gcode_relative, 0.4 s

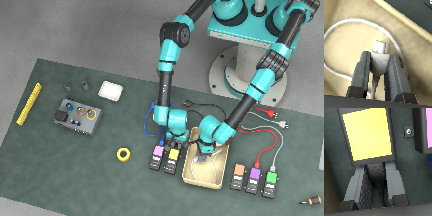R 836 -184 21, 35 1 -94, 4 -100 0, 22. L 866 -56 39, 56 -10 -82, -76 -47 -46, 22. Camera 1394 164 2053, -33 -22 -92, -32 94 -11

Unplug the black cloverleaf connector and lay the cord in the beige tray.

T1 G91 G1 X-14.5 Y-0.7 Z0.5 A0.0 B0.0 C0.0 S0.0
T2 G91 G1 X0.3 Y-0.6 Z-1.0 A0.1 B0.1 C0.0 S56.0
